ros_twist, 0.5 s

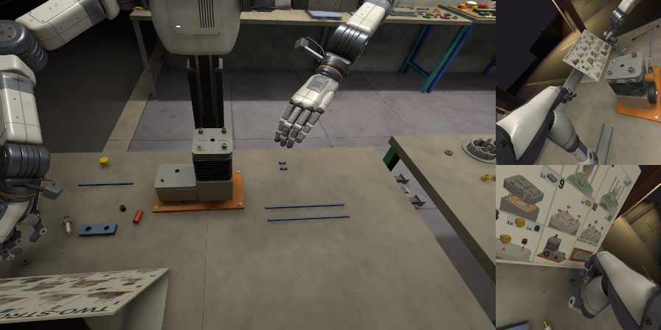R 699 -404 52, 5 -3 -100, 85 -52 6, 10, tips 17 30 107, 17 65 108, 6 43 74, -10 40 66, -21 38 59. L 546 251 273, 12 -12 -98, -69 70 -17, 96, tips 15 19 119, 21 -112 121, 4 -112 122, -12 -113 118, -28 -111 98. Base. Camera 993 80 626, -69 10 -72, 9 99 5

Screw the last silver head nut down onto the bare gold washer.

right_twist: {linear: {x: 0.014, y: -0.033, z: -0.047}, angular: {x: -0.01, y: -0.01, z: -0.05}}
right_gripper: {position: 0.009}
right_thumb: {thumb_x: 0.000, thumb_y: 0.000, thumb_z: 0.000}
right_index: {index_x: 0.000, index_y: 0.000, index_z: 0.000}
right_middle: {middle_x: 0.000, middle_y: 0.000, middle_z: 0.000}
right_ring: {ring_x: 0.000, ring_y: 0.000, ring_z: 0.000}
right_little: {little_x: 0.000, little_y: 0.000, little_z: 0.000}
left_twist: {linear: {x: 0.000, y: 0.000, z: 0.000}, angular: {x: 0.00, y: 0.00, z: 0.00}}
left_gripper: {position: 0.096}
left_thumb: {thumb_x: 0.000, thumb_y: 0.000, thumb_z: 0.000}
left_index: {index_x: 0.000, index_y: 0.000, index_z: 0.000}
left_middle: {middle_x: 0.000, middle_y: 0.000, middle_z: 0.000}
left_ring: {ring_x: 0.000, ring_y: 0.000, ring_z: 0.000}
left_little: {little_x: 0.000, little_y: 0.000, little_z: 0.000}
cmd_vel: {linear: {x: 0.000, y: 0.000}, angular: {z: 0.000}}
